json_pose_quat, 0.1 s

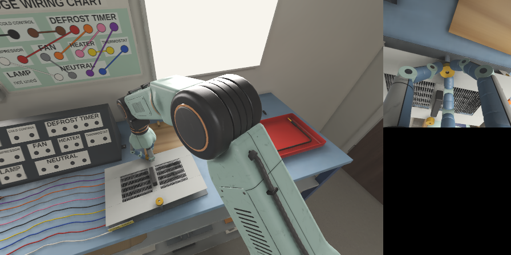R 512 227 71, 0 0 -100, -19 -98 0, 19, tips 0 -17 145, 16 4 145, -14 12 146. Base. Camera 55 185 633, 69 -22 -69, -30 -95 0
{"arm": {"position": [0.512, 0.227, 0.071], "rotation": [0.001, -0.995, 0.097, 0.001], "gripper": 0.019, "thumb": [0.000, -0.017, 0.145], "index": [0.016, 0.004, 0.145], "middle": [-0.014, 0.012, 0.146]}, "base": [0.000, 0.000, 0.000]}

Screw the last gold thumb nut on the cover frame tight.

{"arm": {"position": [0.511, 0.227, 0.072], "rotation": [0.001, -0.995, 0.100, 0.001], "gripper": 0.005, "thumb": [0.000, -0.018, 0.145], "index": [0.017, 0.004, 0.145], "middle": [-0.015, 0.012, 0.146]}}
